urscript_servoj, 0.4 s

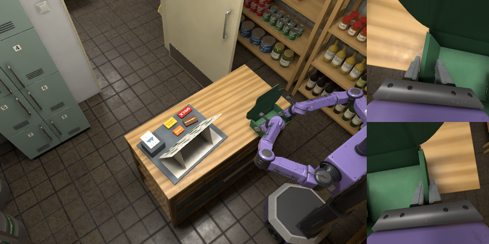R joints 77 37 87 103 23 86 48, 566 -106 899, 49 -2 -87, 2 -100 3, 12. L joints 93 36 70 104 36 76 60, 569 112 912, 49 2 -87, 2 -100 -1, 40. Torso joints 779. Base. Camera 43 1091 2583, 44 -30 -85, -58 -81 -2
servoj([1.3401, 0.6442, 1.5119, 1.8033, 0.3985, 1.5082, 0.8349]) # right
rq_move(221) # right
servoj([1.6234, 0.6247, 1.2261, 1.8158, 0.6211, 1.3297, 1.0388]) # left
rq_move(147) # left
set_torso([0.779])
set_base([0.000, 0.000, 0.0000])

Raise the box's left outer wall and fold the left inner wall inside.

servoj([1.3483, 0.6322, 1.4979, 1.7998, 0.3845, 1.5179, 0.8242]) # right
rq_move(255) # right
servoj([1.6319, 0.5939, 1.1739, 1.7975, 0.5810, 1.3722, 1.0292]) # left
rq_move(193) # left
set_base([0.000, 0.000, 0.0002])
